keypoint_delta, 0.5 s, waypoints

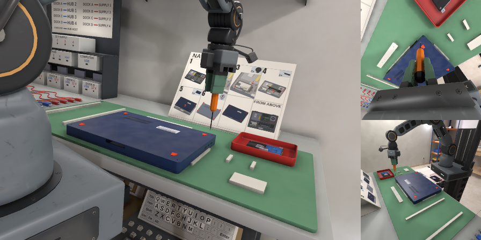R 106 85 674, 0 100 0, 45 0 -89, 18. Base. Camera 257, 3 27 96, 99 -12 0

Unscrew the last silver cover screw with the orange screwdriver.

R449501592530499491469499508
